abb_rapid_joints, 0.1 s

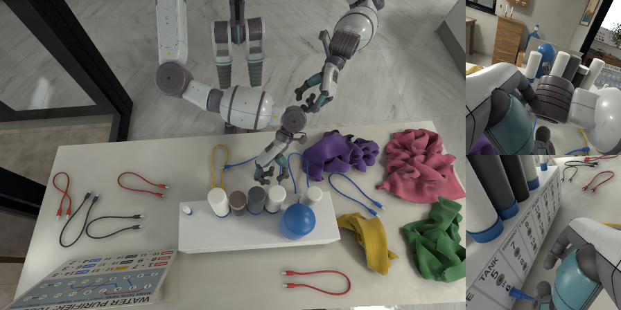R joints 66 9 -82 82 14 -101 166, 752 77 82, 60 19 -78, 12 -98 -14, 12, tips 24 36 133, 26 81 135, 9 55 93. L joints 2 50 -5 134 47 -42 63, 527 179 252, 21 -76 -61, -98 -17 -12, 12, tips 24 -36 133, 26 -81 135, 9 -55 93. Torso joints 553. Base. Camera 1049 -53 970, -43 -2 -90, 6 100 -5
T_ROB_R: MoveAbsJ [66.3,9.5,-81.9,81.8,13.8,-101.5,166.4], vmax, fine, tool0;
T_ROB_R: g_MoveTo 11.6;
T_ROB_R: Set_thumb [23.9,35.9,133.2];
T_ROB_R: Set_index [25.7,81.2,135.4];
T_ROB_R: Set_middle [8.8,54.7,92.6];
T_ROB_L: MoveAbsJ [1.7,49.6,-4.8,133.8,47.3,-41.6,62.5], vmax, fine, tool0;
T_ROB_L: g_MoveTo 11.7;
T_ROB_L: Set_thumb [24.0,-35.7,133.2];
T_ROB_L: Set_index [25.8,-80.8,135.3];
T_ROB_L: Set_middle [8.8,-54.7,92.5];
Set_torso [553.3];
Set_base [0.0,0.0,0.0];

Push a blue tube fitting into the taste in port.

T_ROB_R: MoveAbsJ [66.4,9.6,-81.8,81.9,13.8,-101.3,166.1], vmax, fine, tool0;
T_ROB_R: g_MoveTo 12.2;
T_ROB_R: Set_thumb [23.5,35.9,133.3];
T_ROB_R: Set_index [25.6,81.5,135.3];
T_ROB_R: Set_middle [8.8,54.8,92.1];
T_ROB_L: MoveAbsJ [1.9,49.5,-4.9,133.9,47.1,-41.8,62.7], vmax, fine, tool0;
T_ROB_L: g_MoveTo 11.9;
T_ROB_L: Set_thumb [23.3,-36.1,133.5];
T_ROB_L: Set_index [25.5,-80.5,135.2];
T_ROB_L: Set_middle [8.8,-54.7,92.6];
Set_base [0.1,0.0,0.0];
